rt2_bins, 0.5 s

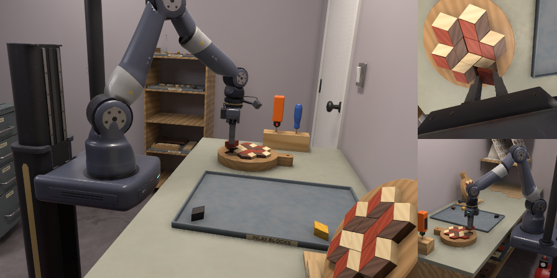R 389 282 91, 0 0 -100, 10 -99 0, 28. Base. Camera 514 -855 404, -17 95 -27, 98 19 4

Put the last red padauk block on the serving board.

0 126 138 124 128 129 115 253 128 128 128
